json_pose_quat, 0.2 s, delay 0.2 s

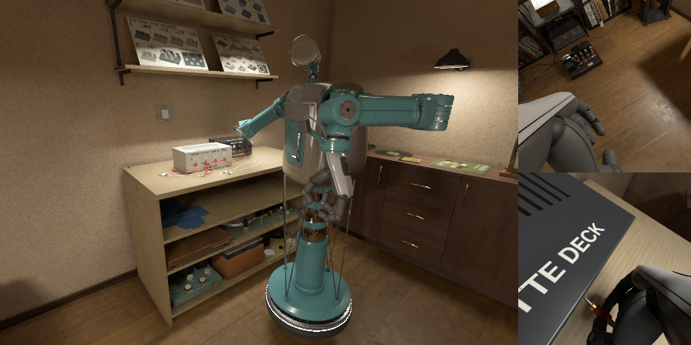R 187 -764 863, 36 -7 -93, -87 -39 -31, 2, tips 20 34 106, 19 56 108, 6 45 63. L 336 593 1028, 43 -33 -84, 38 -78 50, 12, tips 17 -28 106, 17 -66 108, 6 -44 74. Base. Camera 599 1067 1276, -26 -92 -29, -96 27 1
{"right": {"position": [0.187, -0.764, 0.863], "rotation": [0.073, -0.816, 0.547, -0.171], "gripper": 0.002, "thumb": [0.020, 0.034, 0.106], "index": [0.019, 0.056, 0.108], "middle": [0.006, 0.045, 0.063]}, "left": {"position": [0.336, 0.593, 1.028], "rotation": [0.222, 0.928, 0.244, 0.175], "gripper": 0.012, "thumb": [0.017, -0.028, 0.106], "index": [0.017, -0.066, 0.108], "middle": [0.006, -0.044, 0.074]}, "base": [0.000, 0.000, 0.000]}

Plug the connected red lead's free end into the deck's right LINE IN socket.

{"right": {"position": [0.190, -0.770, 0.863], "rotation": [0.073, -0.816, 0.547, -0.172], "gripper": 0.000, "thumb": [0.020, 0.044, 0.102], "index": [0.021, 0.047, 0.102]}, "left": {"thumb": [0.017, -0.028, 0.107], "middle": [0.006, -0.044, 0.073]}}
